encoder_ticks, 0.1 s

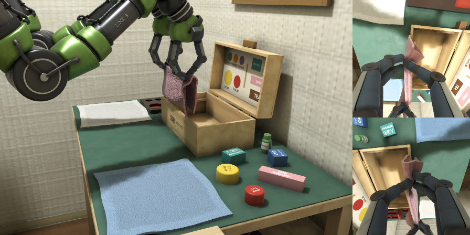R joints -17 22 104 -11 -86 -167, 611 -82 211, 2 0 -100, -100 -1 -2, 0, tips 0 -5 140, 12 9 144, -12 10 145. L joints -17 22 104 -11 -86 -166, 614 84 212, 2 0 -100, 100 0 2, 0, tips 0 -4 140, 12 -21 145, -12 -21 145. Torso joints 634. Base. Camera 299 -868 397, 32 89 -34, 94 -34 0
1854,2297,3237,1924,1065,151,0,0,-5,140,12,9,144,-12,10,145,1857,2302,3231,1922,1068,156,0,0,-4,140,12,-21,145,-12,-21,145,634,0,0,2048

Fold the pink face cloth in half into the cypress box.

1848,2269,3271,1923,1049,155,0,0,15,128,12,-9,135,-12,-10,134,1851,2277,3262,1920,1047,158,0,0,-24,125,12,0,136,-12,0,137,634,0,0,2048
